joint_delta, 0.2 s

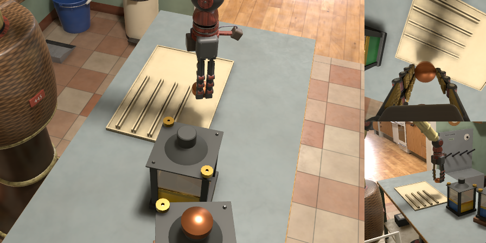R joints -19 31 29 78 0 41 163, 642 209 148, 1 1 -100, -58 81 0, 53. Torso joints 326. Base. Camera 977 -569 881, -31 62 -72, 88 47 2

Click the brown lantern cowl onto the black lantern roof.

R538481487503492533506491 B500500500
